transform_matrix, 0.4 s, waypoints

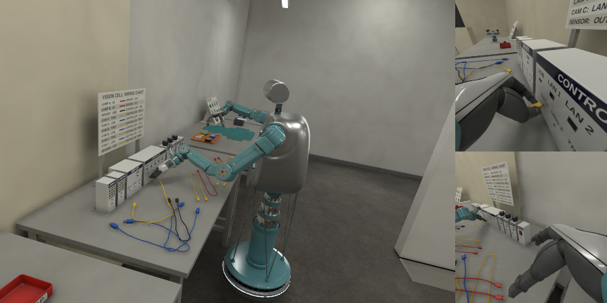R 516 -401 233, -23 63 -74, 94 35 0, 96, tips 15 -12 123, 21 106 124, 4 106 125. L 664 300 46, 64 1 -77, 2 -100 0, 0, tips 16 -37 124, 18 -58 125, 6 -46 62. Base. Camera 51 1563 694, 16 -94 -31, -97 -22 14
right matrix: -0.257 0.938 -0.230 0.516 0.699 0.345 0.627 -0.401 0.668 0.000 -0.744 0.233; gripper: 0.096; thumb: 0.015 -0.012 0.123; index: 0.021 0.106 0.124; middle: 0.004 0.106 0.125
left matrix: 0.770 0.021 0.638 0.664 0.016 -1.000 0.014 0.300 0.638 -0.001 -0.770 0.046; gripper: 0.000; thumb: 0.016 -0.037 0.124; index: 0.018 -0.058 0.125; middle: 0.006 -0.046 0.062
base: 0.000 0.000 0.000

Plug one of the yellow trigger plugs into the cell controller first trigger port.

right matrix: -0.257 0.938 -0.231 0.516 0.698 0.345 0.627 -0.402 0.668 0.000 -0.744 0.232
left matrix: 0.767 0.017 0.641 0.675 0.014 -1.000 0.009 0.298 0.641 0.002 -0.768 0.046; thumb: 0.022 -0.067 0.109; index: 0.022 -0.026 0.107; middle: 0.006 -0.046 0.063
